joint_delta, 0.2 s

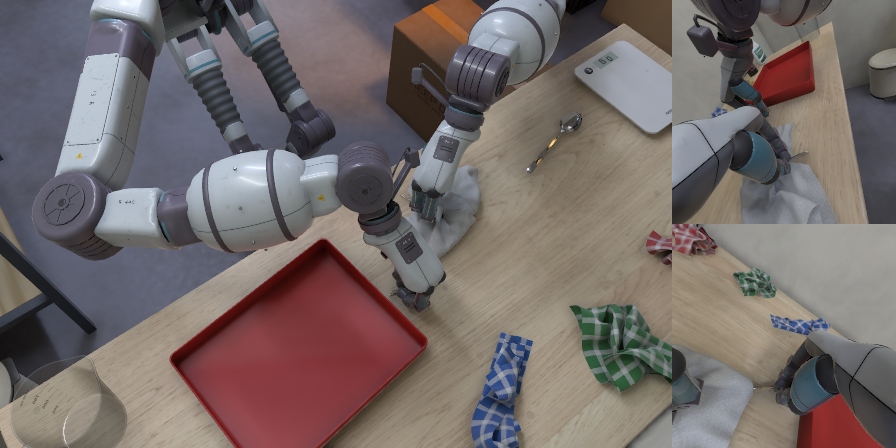R joints 112 44 -70 107 54 -84 56, 809 -132 875, -4 0 -100, 100 5 -4, 0, tips 21 46 153, 30 63 154, 7 60 150. L joints 108 41 -66 115 74 -70 13, 691 5 874, 0 0 -100, -54 84 0, 0, tips 21 -55 152, 29 -72 153, 6 -73 154. Torso joints 279. Base. Camera 1069 -467 1790, -41 29 -87, 58 82 0

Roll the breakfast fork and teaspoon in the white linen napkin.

R500499500501500499502500t502531487i499488495m500486491 L500500502495515502475501t504470485i500518493m500511495 B500500500
